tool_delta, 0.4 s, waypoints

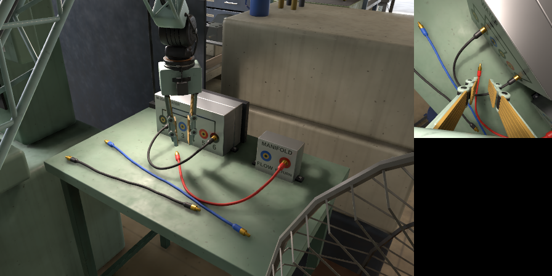R -73 576 982, 1 100 -1, 98 -1 18, 34. Base. Camera 675, 0 51 86, 100 -1 0

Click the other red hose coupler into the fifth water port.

R514484540502502500500 B501500500
